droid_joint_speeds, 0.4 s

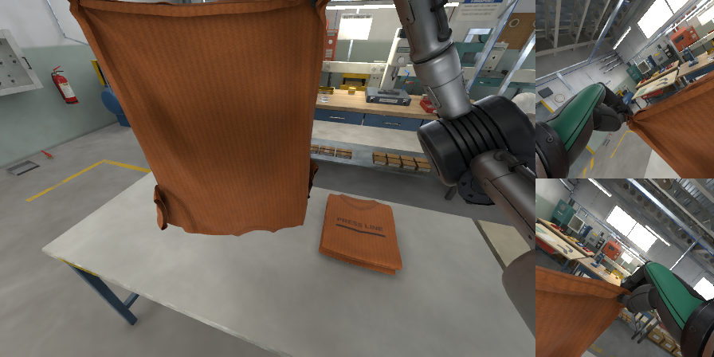R joints 90 26 -38 96 13 -102 40, 566 -205 762, 61 -21 -77, 72 -27 64, 0, tips 16 39 124, 22 52 126, 3 48 125, -13 47 121, -27 49 109. L joints 118 51 -77 99 56 -70 50, 566 193 764, 64 -1 -76, -76 0 -64, 0, tips 8 -49 121, 23 -49 125, 4 -53 128, -13 -47 122, -28 -49 110. Torso joints 438. Base. Head -11 36. Camera 86 -19 713, 79 -16 -59, -20 -98 0

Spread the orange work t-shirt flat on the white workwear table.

[0.00, 0.00, 0.00, -0.01, 0.00, 0.01, 0.00, 1.00, 0.000, 0.000, 0.000, 0.000, 0.000, 0.000, 0.000, 0.000, 0.000, 0.000, 0.000, 0.000, 0.000, 0.000, 0.000, 0.00, -0.01, 0.00, -0.01, 0.00, 0.00, 0.00, 1.00, 0.000, 0.000, 0.000, 0.000, 0.000, 0.000, 0.000, 0.000, 0.000, 0.000, 0.000, 0.000, 0.000, 0.000, 0.000, 0.000, -0.045, -0.109, 0.112, 0.00, 0.00]
